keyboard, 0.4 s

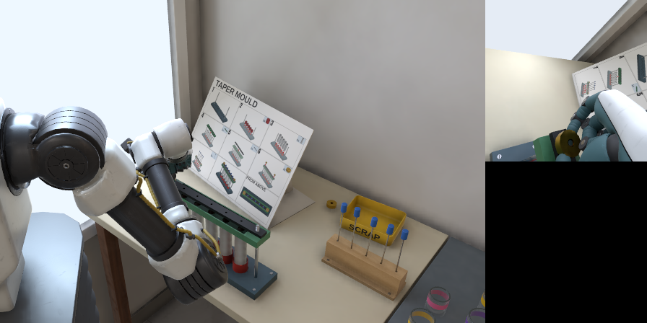R -170 781 1048, -1 100 0, -12 0 99, 12, tips 17 28 106, 18 66 107, 7 44 66, -10 40 59, -21 40 54. Base. Camera 1729, 1 56 83, 100 -1 0

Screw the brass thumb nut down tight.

> s1 e42 x12 middle 0 0 -2 ring 0 1 -1 little -1 1 -2
